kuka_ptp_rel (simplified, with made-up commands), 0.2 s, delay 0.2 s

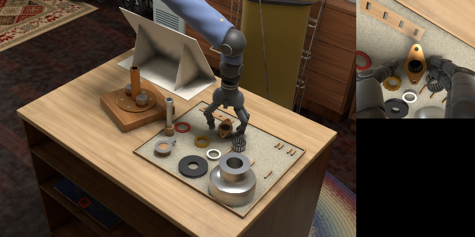R joints 88 29 -116 100 -64 -7 75, 716 -126 41, 0 -1 -100, 8 100 -1, 75, tips 0 -50 177, 15 47 178, -15 47 178. Torso joints 838. Base. Camera 2101 -10 1175, -77 -16 -62, -21 98 0

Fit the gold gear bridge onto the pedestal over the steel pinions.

PTP_REL {A1 0.12, A2 0.17, A3 0.06, A4 0.20, A5 -0.12, A6 0.04, A7 0.01}
GRIP(73.3)
